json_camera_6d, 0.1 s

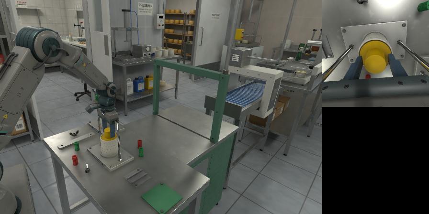R -255 124 1014, -5 92 39, -70 -31 64, 56. Base. Camera 663, 4 -92 -40
{"arm": {"position": [-0.255, 0.124, 1.014], "rotation": [-0.708, 0.246, -0.662, -0.704, -0.309, 0.639], "gripper": 0.056}, "base": [0.000, 0.000, 0.000]}

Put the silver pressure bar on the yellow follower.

{"arm": {"position": [-0.255, 0.117, 1.012], "rotation": [-0.708, 0.245, -0.662, -0.704, -0.309, 0.639], "gripper": 0.056}, "base": [0.000, 0.000, 0.000]}
